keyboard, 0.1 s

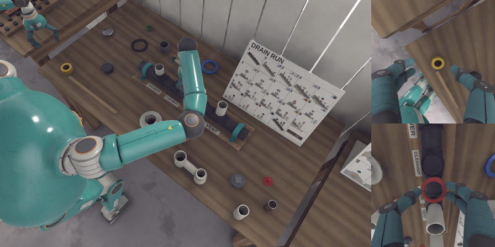R 9 970 685, 0 100 1, 62 0 79, 48, tips 0 -33 146, 12 33 147, -12 32 147. L -642 938 905, 1 100 0, 93 0 37, 71, tips 0 45 145, 12 -44 146, -12 -44 147. Base. Camera 1101, 0 89 45, 100 -1 0

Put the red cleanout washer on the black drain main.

R> a9 f2 w7 x2
